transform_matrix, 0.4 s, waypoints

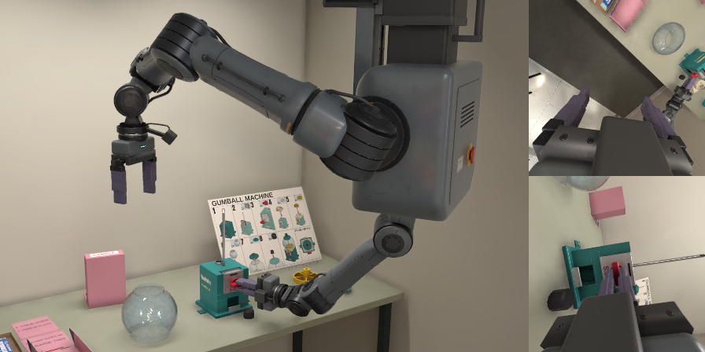R 577 -355 103, 99 -13 -1, 1 2 100, 11. L 593 110 492, 0 0 -100, 0 -100 0, 94. Base. Camera -293 1237 864, 44 -87 -23, -89 -45 1
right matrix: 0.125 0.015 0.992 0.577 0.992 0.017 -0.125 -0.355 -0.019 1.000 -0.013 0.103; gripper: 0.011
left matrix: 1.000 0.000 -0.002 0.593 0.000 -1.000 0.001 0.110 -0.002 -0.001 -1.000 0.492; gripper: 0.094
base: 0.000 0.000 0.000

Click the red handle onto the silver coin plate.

right matrix: 0.134 0.013 0.991 0.593 0.991 0.016 -0.134 -0.366 -0.018 1.000 -0.010 0.111; gripper: 0.000
left matrix: 1.000 -0.001 0.000 0.595 -0.001 -1.000 0.000 0.109 0.000 0.000 -1.000 0.493
